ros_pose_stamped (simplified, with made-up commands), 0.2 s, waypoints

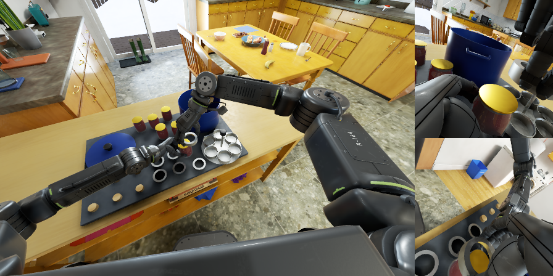R 458 17 170, 0 1 -100, -53 85 0, 50, tips 13 8 104, 20 69 105, 5 70 105, -8 36 47, -18 35 43. L 471 44 87, -9 -86 -50, -99 10 1, 48, tips 13 -10 105, 19 -70 105, 5 -70 105, -8 -36 47, -18 -35 43. Base. Camera 130 -8 583, 61 -8 -79, -12 -99 0
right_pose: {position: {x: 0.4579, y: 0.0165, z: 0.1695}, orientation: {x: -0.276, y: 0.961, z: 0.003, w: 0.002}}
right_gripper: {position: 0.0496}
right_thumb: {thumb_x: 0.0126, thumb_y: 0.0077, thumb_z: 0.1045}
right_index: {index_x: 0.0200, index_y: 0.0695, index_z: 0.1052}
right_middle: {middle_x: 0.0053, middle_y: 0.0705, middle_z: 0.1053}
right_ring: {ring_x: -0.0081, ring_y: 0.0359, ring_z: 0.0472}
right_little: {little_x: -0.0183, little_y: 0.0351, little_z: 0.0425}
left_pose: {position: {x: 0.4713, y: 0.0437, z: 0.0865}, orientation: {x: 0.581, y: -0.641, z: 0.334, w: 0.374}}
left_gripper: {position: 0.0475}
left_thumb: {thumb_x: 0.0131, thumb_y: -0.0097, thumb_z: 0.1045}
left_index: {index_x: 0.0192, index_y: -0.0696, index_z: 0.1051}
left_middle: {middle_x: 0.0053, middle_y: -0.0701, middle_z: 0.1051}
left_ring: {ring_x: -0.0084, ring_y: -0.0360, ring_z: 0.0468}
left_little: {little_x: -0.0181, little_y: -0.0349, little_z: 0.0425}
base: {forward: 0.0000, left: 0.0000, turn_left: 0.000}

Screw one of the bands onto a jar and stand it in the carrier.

right_pose: {position: {x: 0.4576, y: 0.0165, z: 0.1699}, orientation: {x: -0.276, y: 0.961, z: 0.003, w: 0.001}}
right_gripper: {position: 0.0354}
right_thumb: {thumb_x: 0.0136, thumb_y: 0.0297, thumb_z: 0.1015}
right_index: {index_x: 0.0191, index_y: 0.0604, index_z: 0.1042}
right_middle: {middle_x: 0.0052, middle_y: 0.0605, middle_z: 0.1033}
right_ring: {ring_x: -0.0081, ring_y: 0.0351, ring_z: 0.0477}
right_little: {little_x: -0.0178, little_y: 0.0345, little_z: 0.0431}
left_pose: {position: {x: 0.4610, y: 0.0194, z: 0.0899}, orientation: {x: 0.571, y: -0.650, z: 0.329, w: 0.379}}
left_gripper: {position: 0.0334}
left_thumb: {thumb_x: 0.0152, thumb_y: -0.0267, thumb_z: 0.1025}
left_index: {index_x: 0.0186, index_y: -0.0607, index_z: 0.1043}
left_middle: {middle_x: 0.0053, middle_y: -0.0619, middle_z: 0.1041}
left_ring: {ring_x: -0.0087, ring_y: -0.0358, ring_z: 0.0469}
left_little: {little_x: -0.0178, little_y: -0.0350, little_z: 0.0425}
base: {forward: 0.0001, left: 0.0002, turn_left: 0.000}
